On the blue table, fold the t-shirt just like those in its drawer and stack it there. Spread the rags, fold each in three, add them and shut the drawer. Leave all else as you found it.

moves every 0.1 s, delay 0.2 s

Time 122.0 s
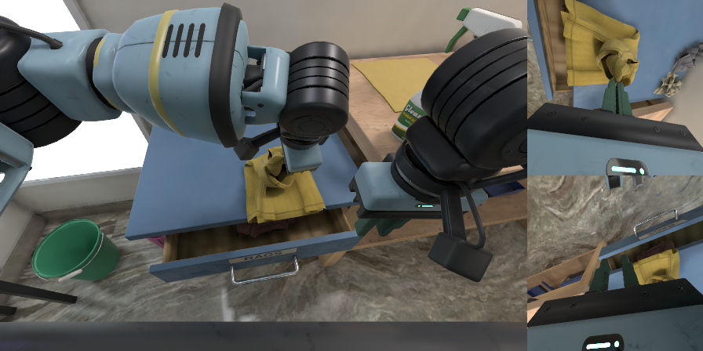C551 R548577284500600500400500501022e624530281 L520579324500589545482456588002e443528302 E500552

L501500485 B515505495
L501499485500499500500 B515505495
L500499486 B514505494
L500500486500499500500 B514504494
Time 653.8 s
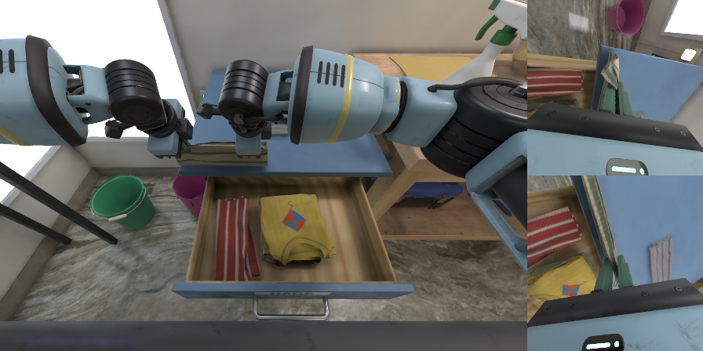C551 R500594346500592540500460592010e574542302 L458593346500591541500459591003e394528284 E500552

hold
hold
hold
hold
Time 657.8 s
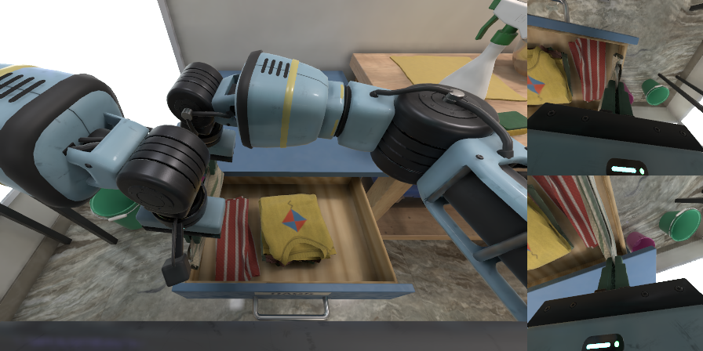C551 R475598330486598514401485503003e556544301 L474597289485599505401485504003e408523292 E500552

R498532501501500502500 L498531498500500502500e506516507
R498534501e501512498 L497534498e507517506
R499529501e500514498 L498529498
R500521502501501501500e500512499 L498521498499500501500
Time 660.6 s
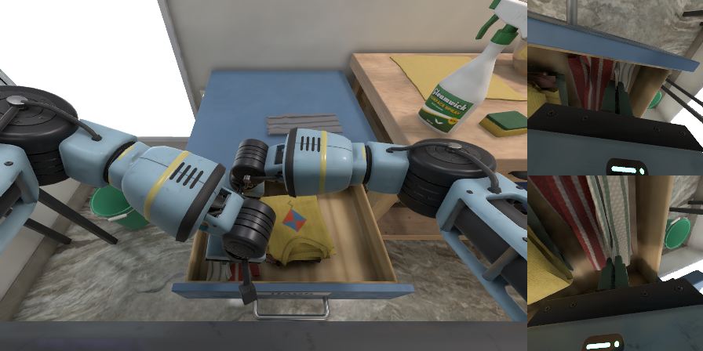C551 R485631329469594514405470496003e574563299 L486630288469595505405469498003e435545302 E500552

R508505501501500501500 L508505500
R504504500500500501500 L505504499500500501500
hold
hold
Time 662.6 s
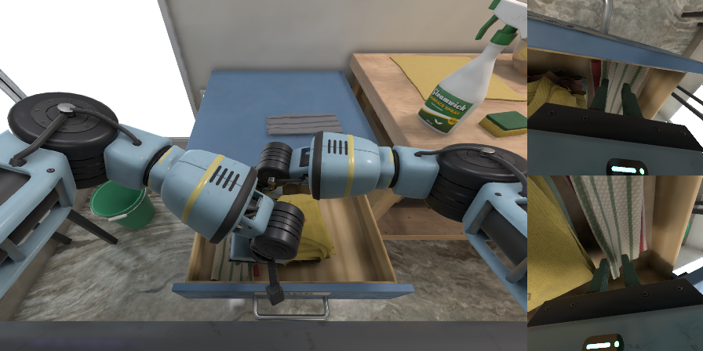C551 R495630328467593514406467495025e585563298 L496629288467594505406467499025e445546302 E500552

R501476499500501494500 L501476499500500494500
R497474498500501493500 L497475498500500493500e481482499
R494474497500501492503 L494474497500500493503
R492478497500501493500 L493478497500500493500
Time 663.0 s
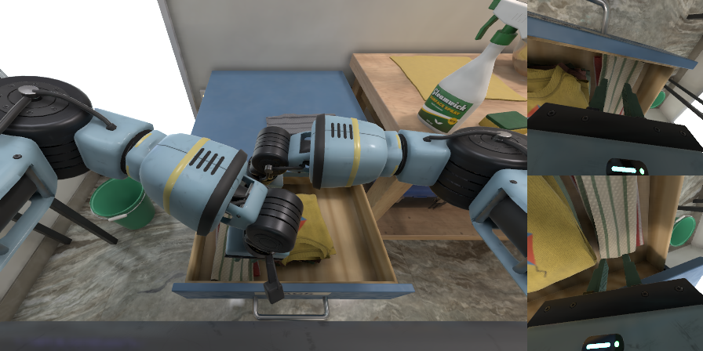C551 R496620328475596515403475497027e583556300 L496619287475597505403475499027e439540302 E500552

R494485498500501495500 L494485498500500495500
R497492499 L497492499
hold
R500500500 L500500500
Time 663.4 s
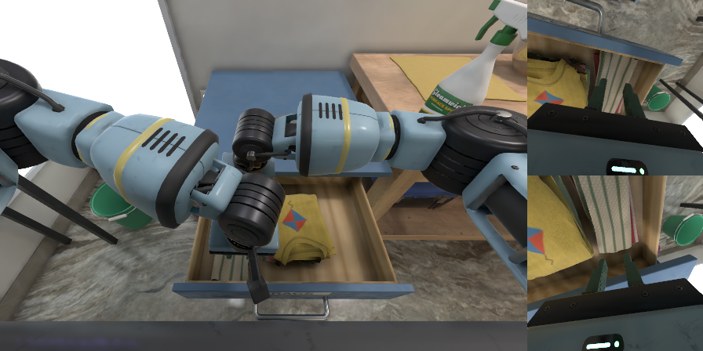C551 R494613327483597515402483498030e578551301 L494612287483598506402483499030e432536301 E500552

hold
hold
hold
R504495501499504501496 L499495502499504501496
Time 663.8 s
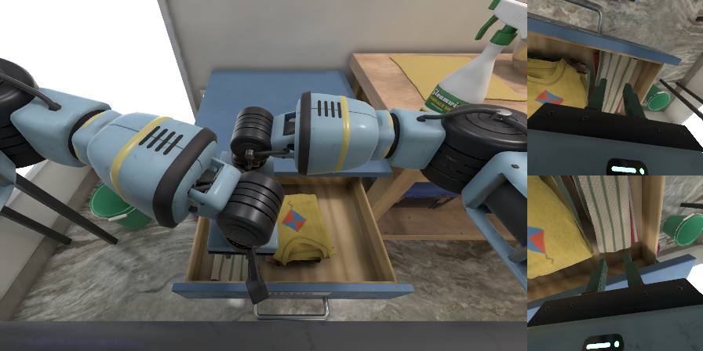C551 R494613327483597515402483498030e578550301 L494612286482598505402482499030e432536301 E500552

R508489503498508502488 L497489504499508502488
R512483506497512504500 L495484507499512502500
R515481507496515504493 L494481510499515503492
R517481509495516504500 L495481513499517504500
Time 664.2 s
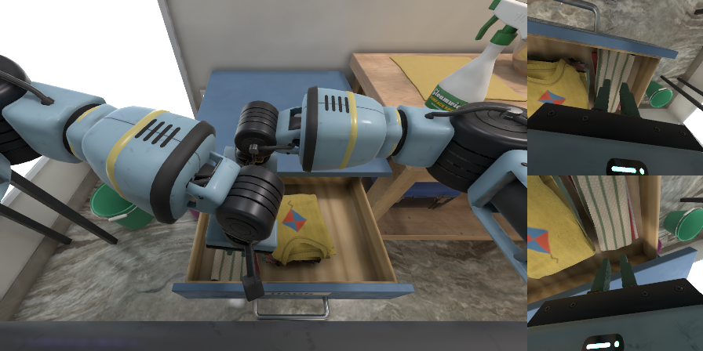C551 R496610328482597515402481506018e579549301 L493609288481598506402481507018e431534301 E500552

R517482509495516505495 L495482514500517504496
R518485510496516505500 L495485515500517504500e498485497
R519488510496516505495 L495488517499516504495
R520492511498516505500 L495492519500516504500
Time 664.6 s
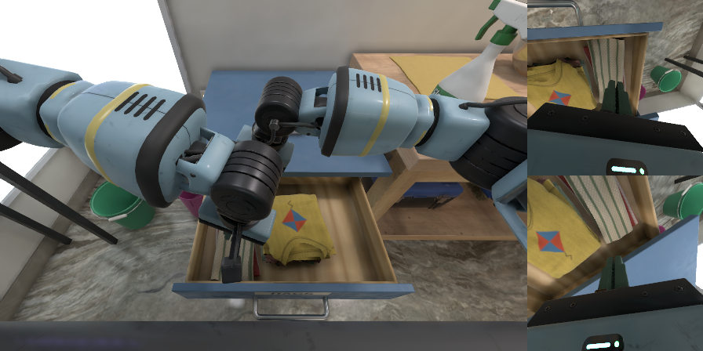C551 R504601332478597513409474533002e589547300 L490600294477597511409475533002e429527299 E500552

R520496513500516505500 L496495521502516504500
R520498514502516504500 L498498525504516505500
R522498516504516504500 L502498529505516504500
R523498517505517504500e521496492 L505498532505517504500
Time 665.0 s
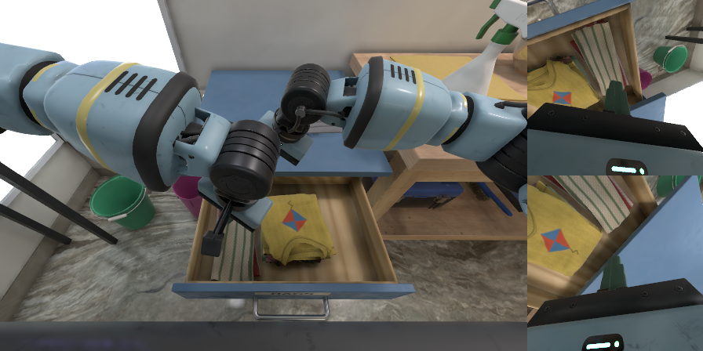C551 R512598337474595518422469554000e597547297 L489597303474595518422468553000e429524299 E500552

R524498518505516504500e519497492 L507498534506517504500
R524497519505516504500 L509498537506516504500
R525499519505516504500 L511498539505516504500
R526499520505516504500 L513499541505516504500e512497501
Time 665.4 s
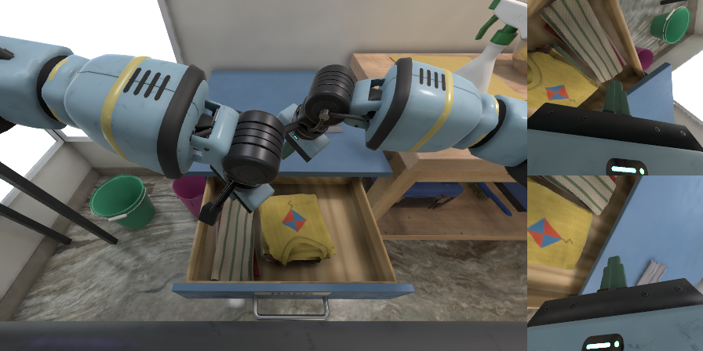C551 R521598344475592530436461567000e604546295 L491597316475592530437460566000e431524299 E500552

R526499521505516504500 L514499542506517504500
R525498521505517504500 L515498542506517503500
R525499522505517504500 L515499541505516503500
R525499522506515503500 L515500542505515503500
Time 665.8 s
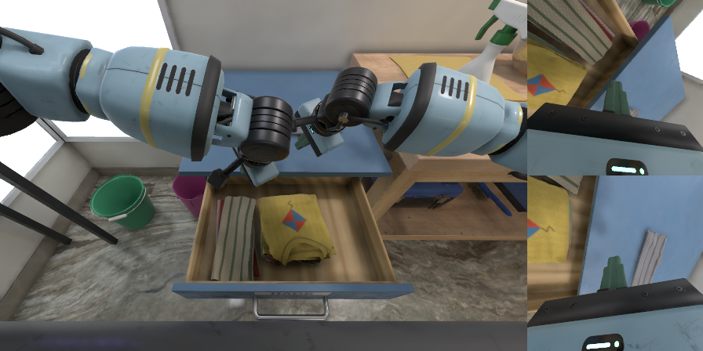C551 R533597354479587544460451577000e611548291 L497596336479587544460451577000e437524300 E500552

R525500523506514503500 L515500542506515503500e514505502
R525502524506513502500 L517502542507513502500e515507502
R525504525506512501500 L519504542507512501500e516510502
R524506527506511501500e501504499 L520508542506511500500e519514502
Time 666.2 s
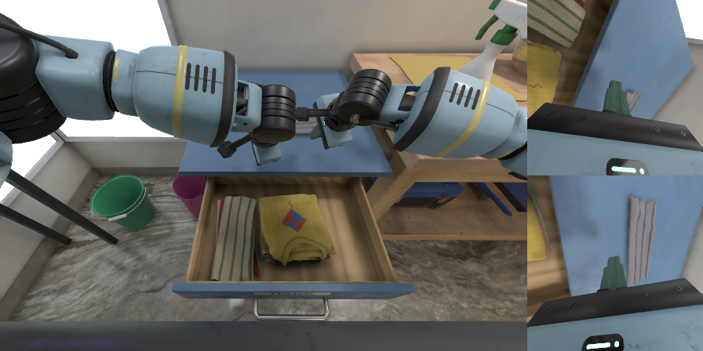C551 R544597364486582555479443580000e615550289 L504596354485582555479443579000e443527301 E500552

R524509529506511501500e499502500 L521509544506511500500e522518502
R524510530507511501500e496508502 L524510545506511500500e526522500
R523512529506510500500 L524512543506511500500e529523499
R518510524505508500500 L520510535506509500500
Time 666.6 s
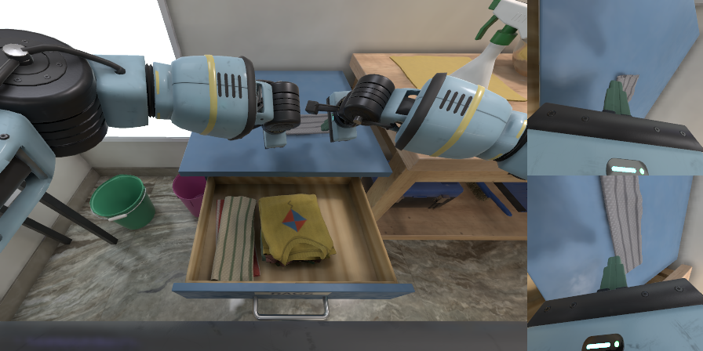C551 R555601376494577564493436577000e614552289 L513599373494577563493436577000e453534301 E500552

R512505517504506500500 L514506525505506500500
R506503507 L507504512
R502500502 L503501503501501499500
hold
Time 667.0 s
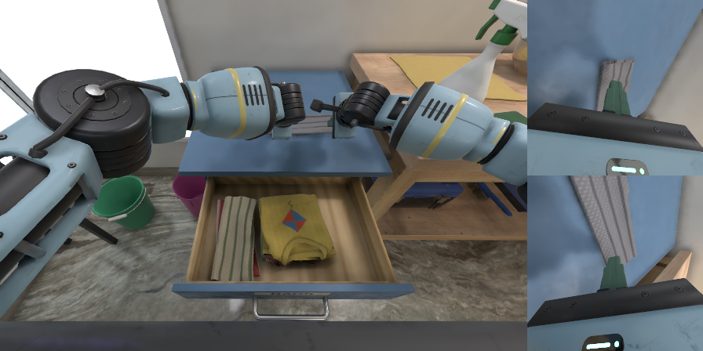C551 R560604384500574568500432574000e612554290 L519602383499573568500432573000e460540301 E500552

L500500500
R500501501 L500501501
R501503505 L501503504
R502504509 L503505506
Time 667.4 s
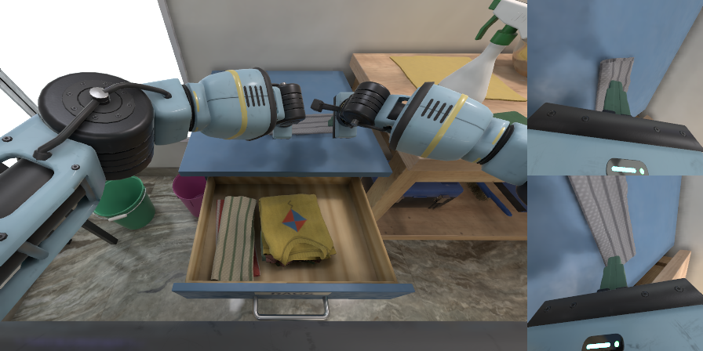C551 R561604384500573568500432573000e612555290 L519602384500573568500432573000e461541301 E500552

R503506512 L503507509
R503508514 L503508512
R502509513 L503508511
R502508511 L502509508
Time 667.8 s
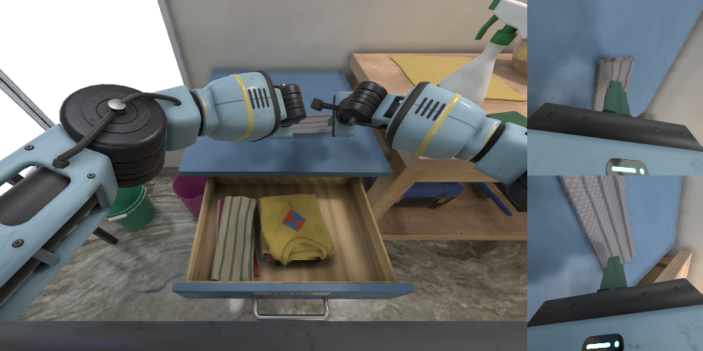C551 R561606388500573568500432573000e610555291 L520605387500573568500432573000e464544300 E500552

R501507507 L501508506
R501507504 L500507504
R500507503 L500507502
R499507502 L500507502
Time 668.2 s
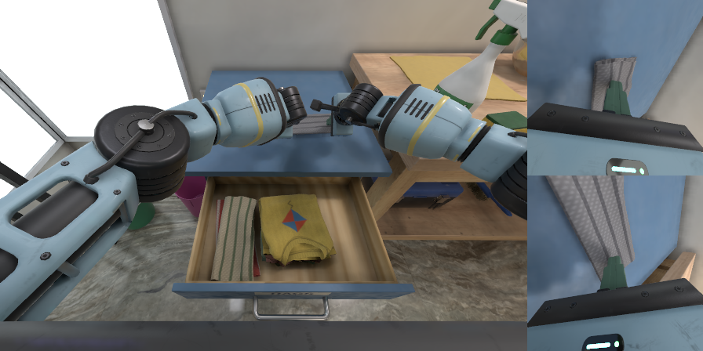C551 R562610392500574568500432574000e606557292 L521609390500573568500432573000e471550298 E500552

R500506501 L500505501
R501504500 L500503500
L500502500
R500501500
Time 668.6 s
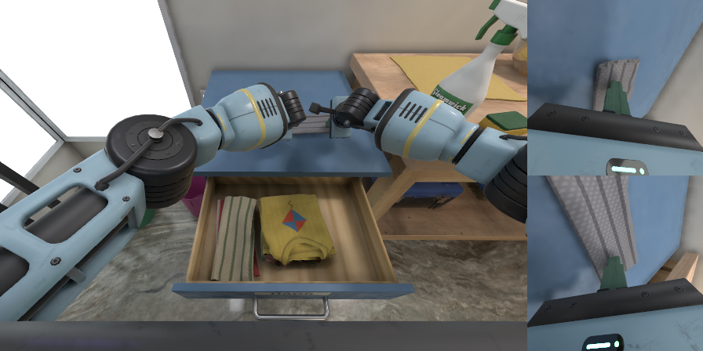C551 R562612393500573568500432573000e605559293 L521611391500573568500432573000e472552297 E500552

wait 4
R500502501
hold
hold
hold
L500502501
hold
hold
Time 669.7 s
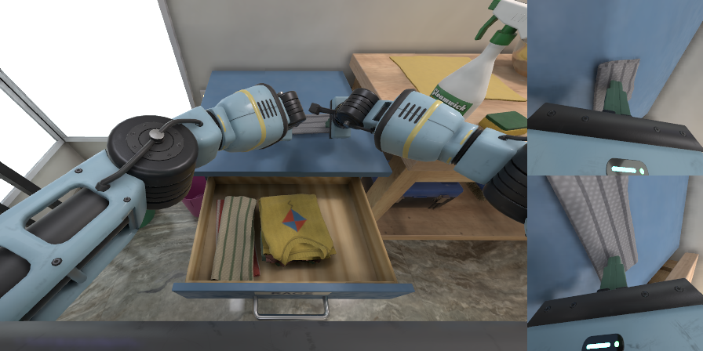C551 R562612393500573568500432573000e605559293 L521611391500573568500432573000e472552297 E500552

hold
R498502500 L498502499
R495502498 L495502498
R490503496 L491503496
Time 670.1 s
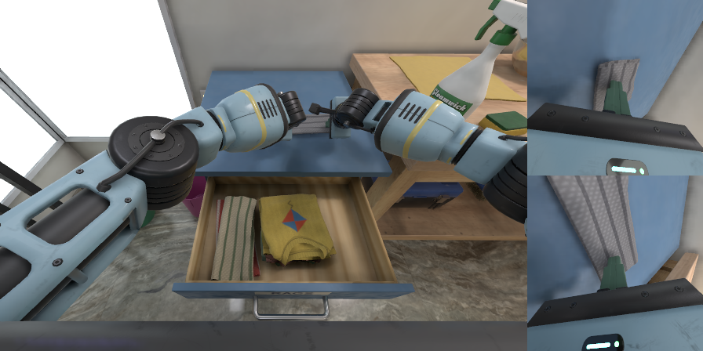C551 R562612393500573568500432573000e605559293 L520611391500573569500431573000e471552297 E500552

R486504494 L486503495
R485504494 L484504494
R484505494 L483505494
R483506493499500501500 L483506494
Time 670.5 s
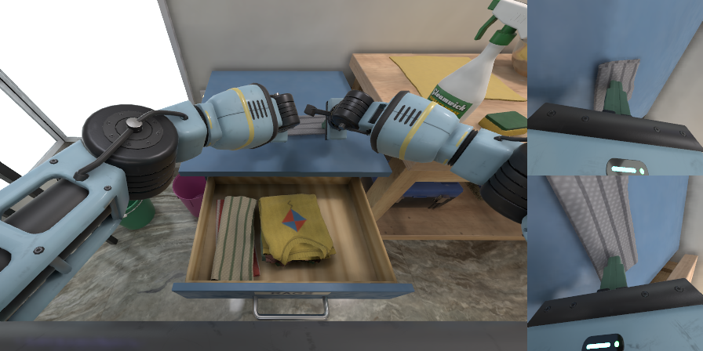C551 R557612391500573568500432573000e604559293 L516611389500572569500431572000e463549300 E500552

R483507493 L483507494
R483508493 L483508493
R483508493 L483508493
R483509492 L482509493
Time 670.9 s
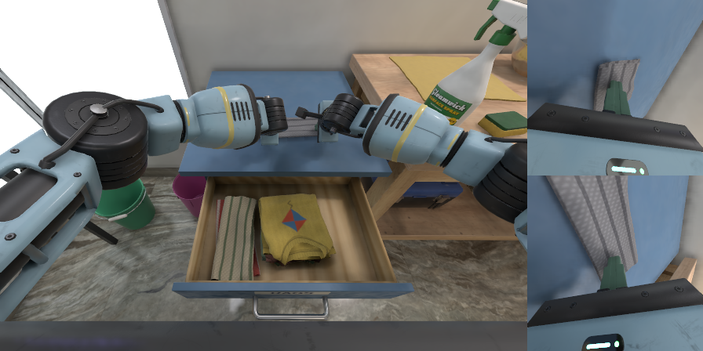C551 R552612389500573569500431573000e602560294 L511611387500572569500431572000e456547302 E500552

R482510492 L482509493
R482510492 L482510493
R483511492498500500500 L482510493
R483511492 L481511493497499501500
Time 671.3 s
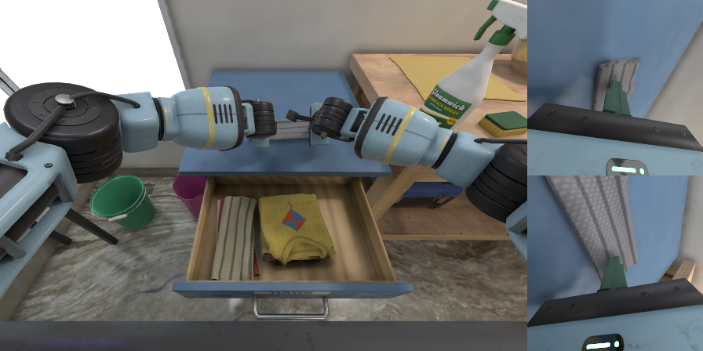C551 R545612386500572569500431572000e599561295 L504611384501572570500430572000e446544303 E500552

R482512491 L481511493
R482512491 L482511493
R482513491 L481512493
R482513491 L481512492
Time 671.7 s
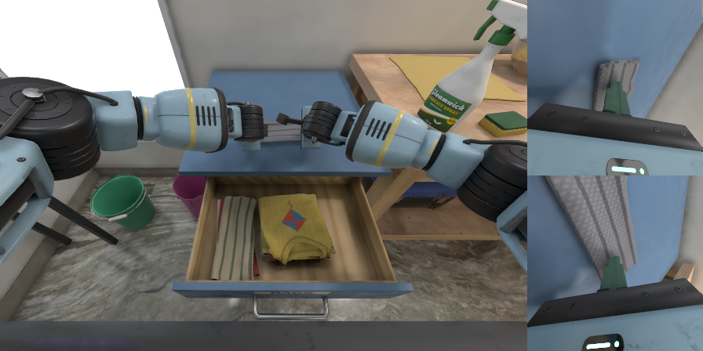C551 R538612383500572570501430572000e596562296 L497611381500572569500431572000e438543303 E500552

R482513491 L481512492
R482514491 L481513493
R482514490 L480513493
R481514490 L480513492
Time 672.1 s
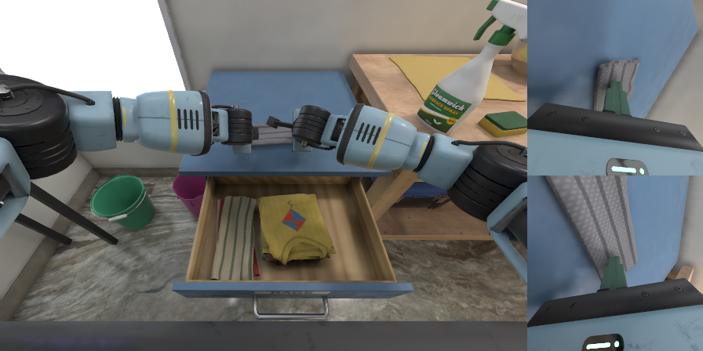C551 R532612380500571570501430571000e593562297 L491611378500572570500430572000e431541302 E500552

R482514491 L480513492
R482515490 L480513492
R482515490 L480514492
R482515490 L481514492
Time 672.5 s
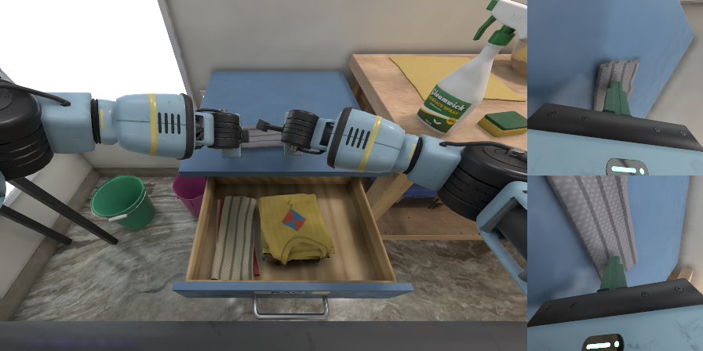C551 R526612377500571570501430571000e590563298 L485611375500572570500430572000e426541301 E500552

R481515489 L480514492
R481515489 L480514492
R482516489 L480514492
R482516489 L480514491
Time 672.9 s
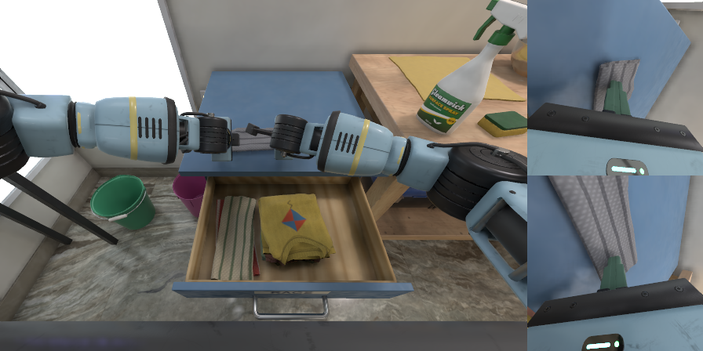C551 R519612373500571570501430571000e586564298 L478611372501571570500430571000e417540299 E500552

R482516489 L481515491
R483516489 L481515491
R482516488 L480515490
R483516488 L480516490
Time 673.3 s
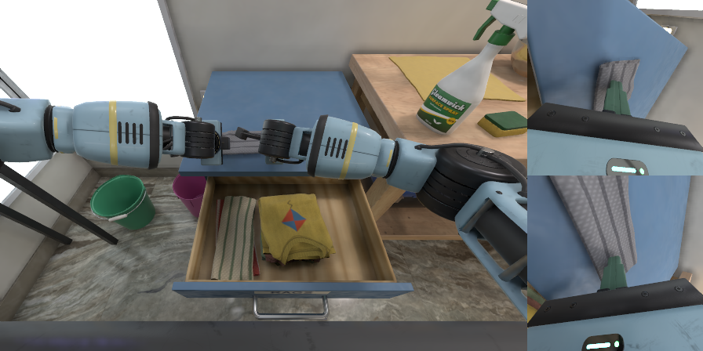C551 R514612370500571570501430571000e583564299 L473611369501571570500430571000e413540297 E500552

R483516487 L481516490
R483517487 L481516489
R484517487 L482516489
R484517487 L482517489
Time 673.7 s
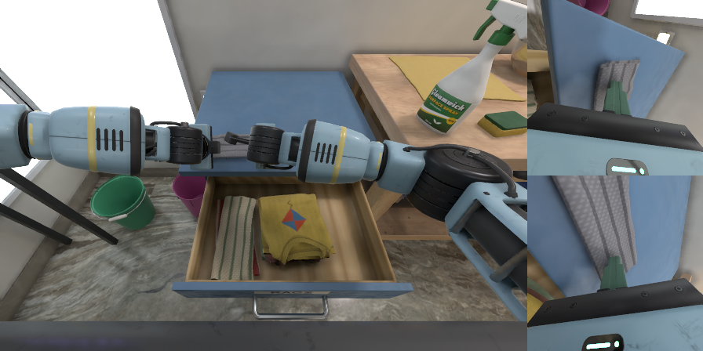C551 R507612365500571571501429571000e578565299 L466611365501571570500430571000e405539293 E500552

R484518486 L482517488
R485518487 L483517489
R488518489 L485518491
R492518492 L489518494
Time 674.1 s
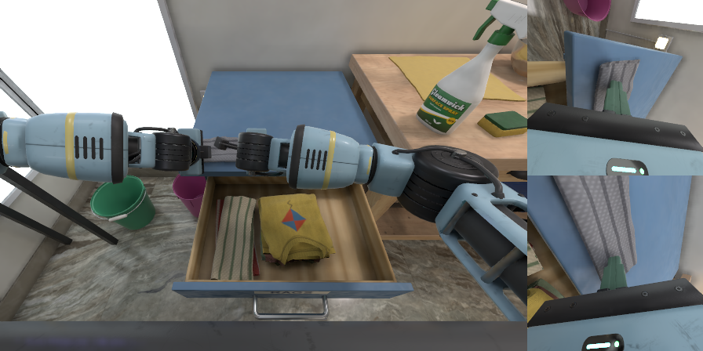C551 R502612361500571571501429571000e574566299 L461611361501571571500429571000e399539290 E500552

R495518495
hold
hold
R497518495493499500500 L493518495493499501500
R497518492491498500500 L492518492492499501500
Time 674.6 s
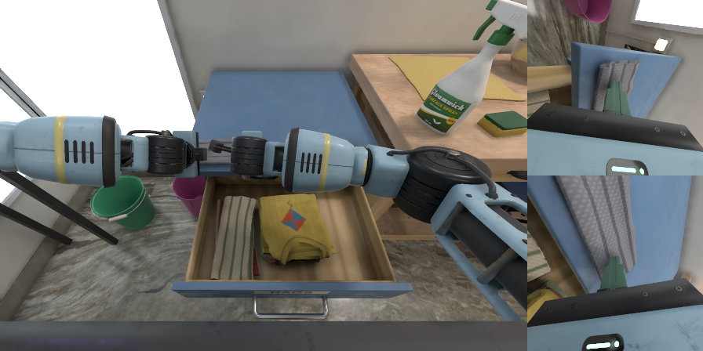C551 R500612359500570571501429570000e573566299 L460611360501571571500429571000e398540289 E500552

R497518490 L493518490493499501500
R498518488 L493517488
R498518487 L494517488
R498517487495500499500 L494517488
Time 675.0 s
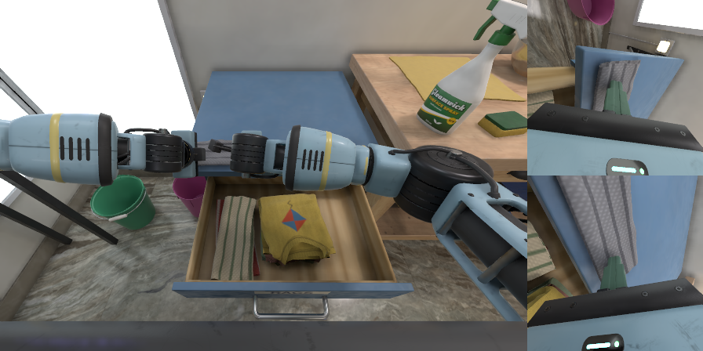C551 R500612357499573568500432573000e574566299 L459611358500573568500432573000e397539288 E500552

R499517489 L495517490495499501500
R499517492 L496517492
L497517494
R500517496
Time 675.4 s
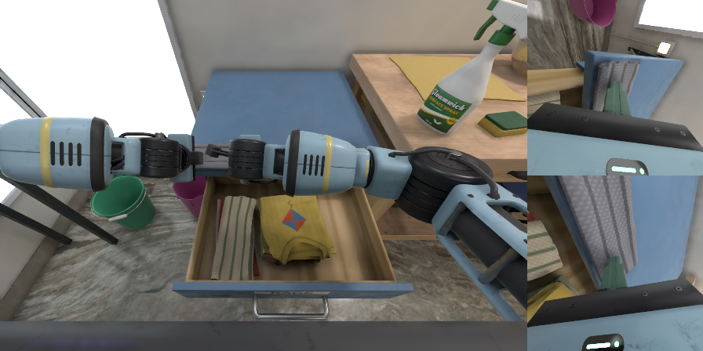C551 R499612354499573568500432573000e574566299 L458611355500573568500432573000e395539288 E500552

L497517495
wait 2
R500516496 L497515496
R500514496 L497514496
R500513497 L498513496
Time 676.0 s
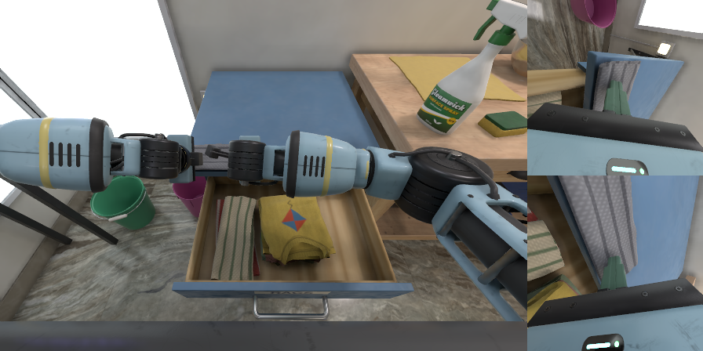C551 R499612353499573568500432573000e574566299 L458611355499573568500432573000e395539287 E500552

R500512498 L498511497
L498511497
hold
hold
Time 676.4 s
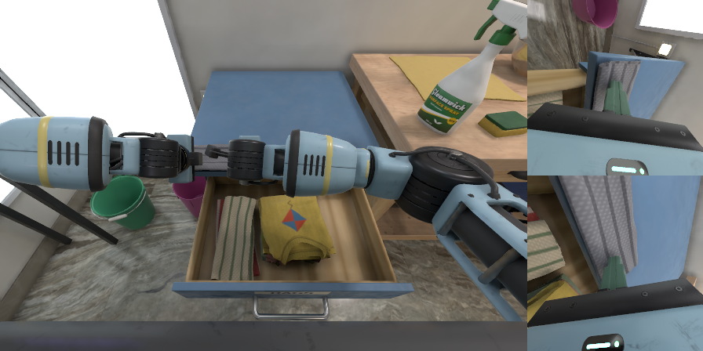C551 R499612353499574567500433574000e574566299 L458611354499574567500433574000e395538287 E500552

R500509498 L498509498
R500507498 L498507498
R500504499 L498505498
R500502499 L498503498
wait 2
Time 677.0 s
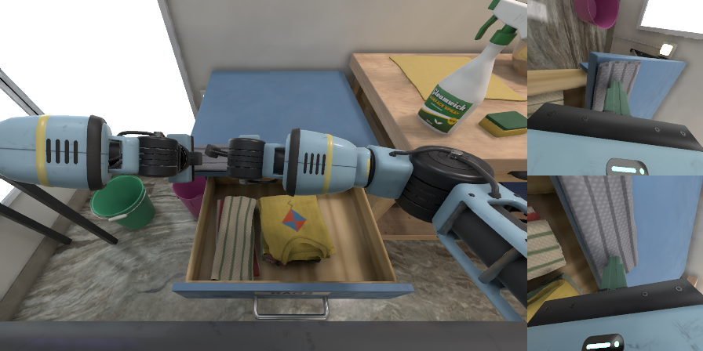C551 R499612352499575566500434575000e574566299 L458611353499575566500434575000e395538287 E500552

hold
R501502497 L500503497
R501502495 L500503495
R501502493 L500503493
R501502493 L500503492
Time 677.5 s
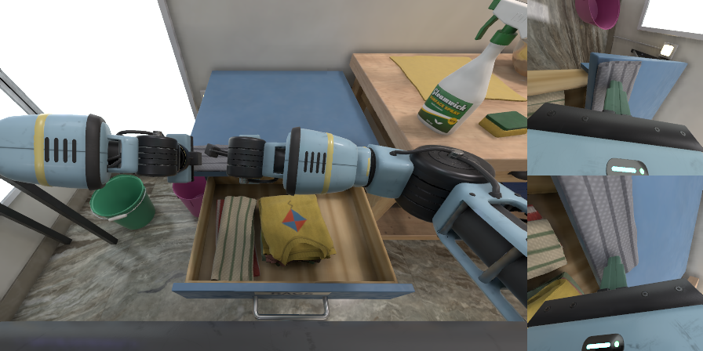C551 R499612351500576566500434576000e575566299 L458611352499575566500434575000e395538286 E500552

R501502493 L501503492e500498500
R501502493 L501503493
R501502495 L501503494
R501502497 L500503496
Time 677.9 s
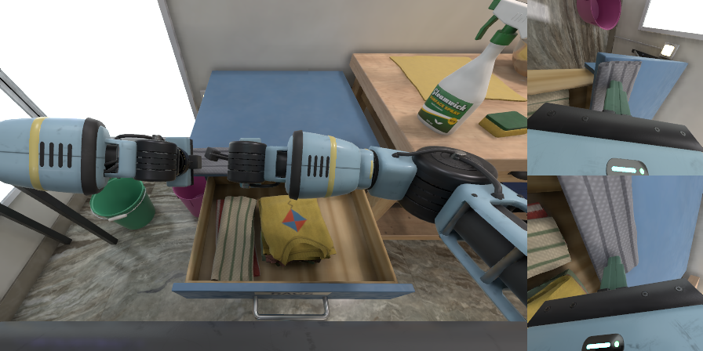C551 R500612349499576566500434576000e576566298 L458611350499575566500434575000e395537286 E500552

R500502498
hold
hold
hold
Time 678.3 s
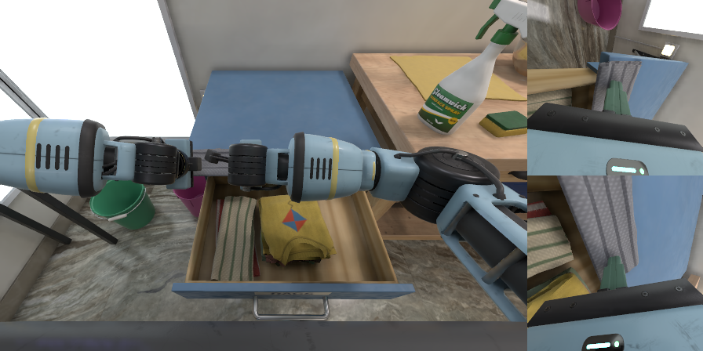C551 R500612347499576566500434576000e576566298 L458611349499575566500434575000e394537286 E500552

R500497499501500500500 L500499498500500500500
R500493498502500500510 L500494498502500500510
R499490497503500500508 L501490496504500499508
R499489493505500500513 L502488493505501499517
R499490486506501500500 L501490486505501500500
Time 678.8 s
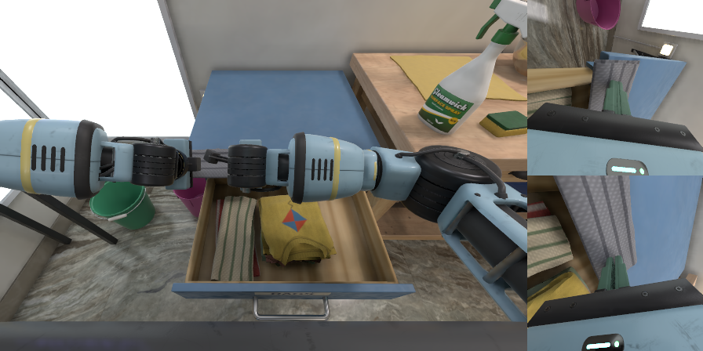C551 R500610346500574567500433574009e576566298 L458609348499574567500433574005e394536285 E500552

R500493481506501500514e501492502 L500493481506500500522
R500496480506500500500e500487503 L500497480506500500500
R500499483506500500513e498487503 L500500482506500500513
R500507486506500500500e495490503 L500507486507500500500
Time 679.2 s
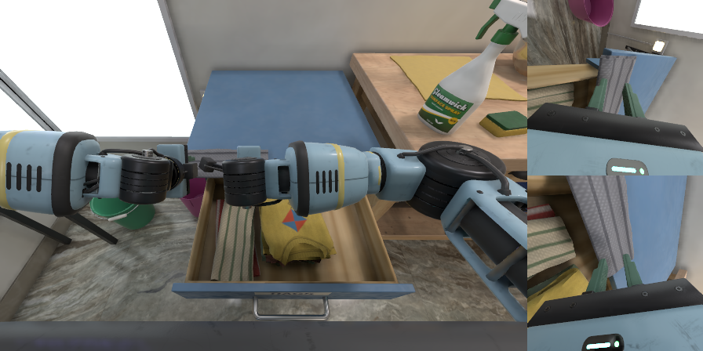C551 R500606339500567574500426567028e577562299 L459605340500567574500426567029e390537283 E500552

R500513491507500500507e493493502 L500513490507500500507
R500515497506500499500e492492502 L500516495505500500500
R500514501504500500504e491491502 L500514501504500500503
R500513505502500500500e493493502 L500513505503500500500
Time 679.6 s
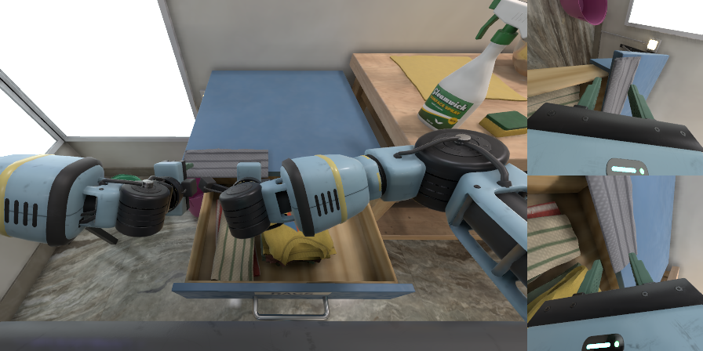C551 R500610335500560580500420560048e574559300 L459609336500560580500420560048e390543282 E500552

R500510508501500500500e495495501 L500510508
R500506509e496494501 L500506509
R500502510e497492501 L500502510
R500501509e498494501 L500501510
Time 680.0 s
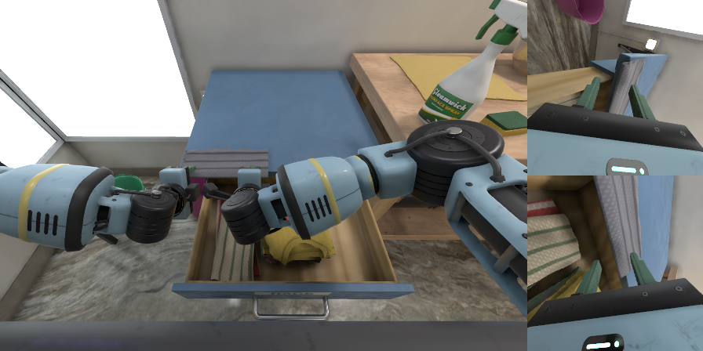C551 R500614338500558582500418558052e572556301 L459613339500558581500419558051e391546283 E500552

R500500510 L500500510
R500500510 L500500511
R500499511 L500500512
R500500509 L500500509
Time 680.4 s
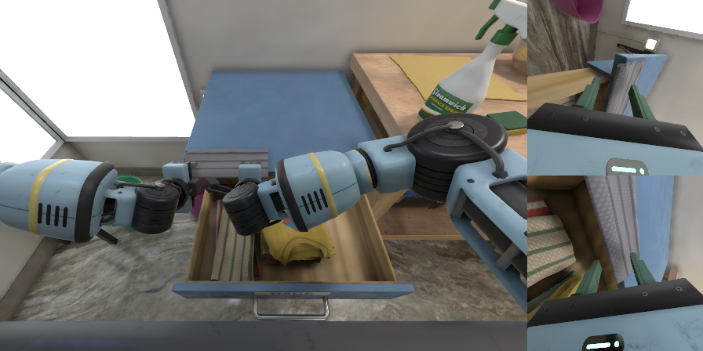C551 R500614342500558581500419558052e571554301 L459614343500558581500419558051e392546284 E500552

R500500507 L500500506
L500500504
R500500501
hold
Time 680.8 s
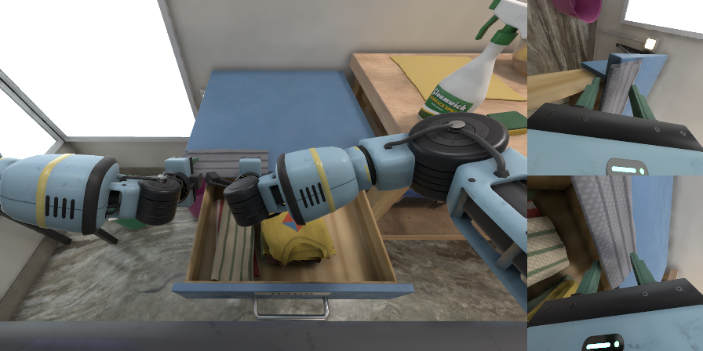C551 R500614345500558581500419558052e571554301 L459614346500558581500419558051e393546285 E500552

hold
R500499499500500500494 L500499499500500500494e501497501
R500498499500500500485 L500498498500500500485e501496501
R500497498 L500497498
R500497498500500500491 L500497498500500500491
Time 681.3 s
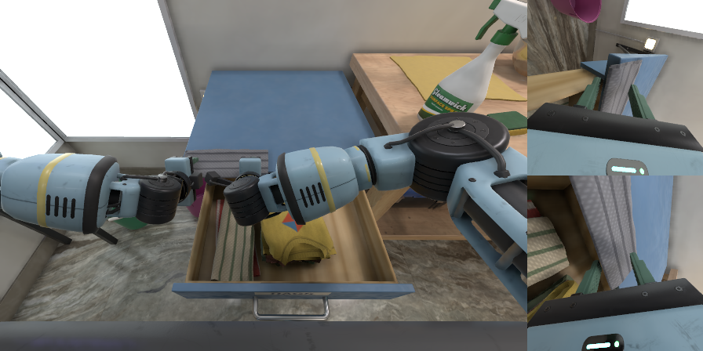C551 R500614345500558581500419558039e572553301 L459613346500558581500419558039e393545285 E500552

R500498497 L500497498
R500498498500500500492 L500497497500500500492
R500497498 L500498497
R500498498500500500493 L500498497500500500493
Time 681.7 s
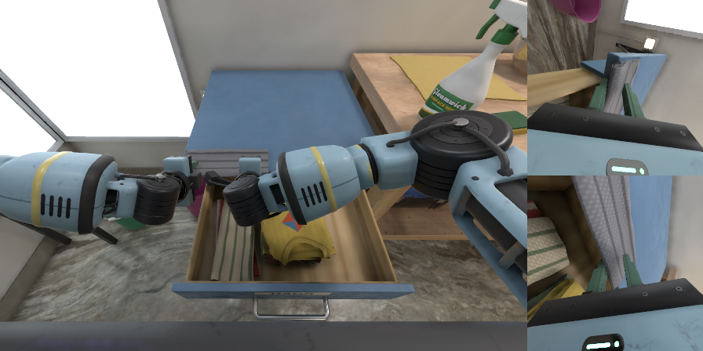C551 R500613344500558581500419558021e572553301 L459612345500558581500419558021e393544284 E500552

R500499498 L500498498
R500499498500500500493 L500499498500499500494
R500499498500500500495
R500499498500500500495 L500500498500500500500
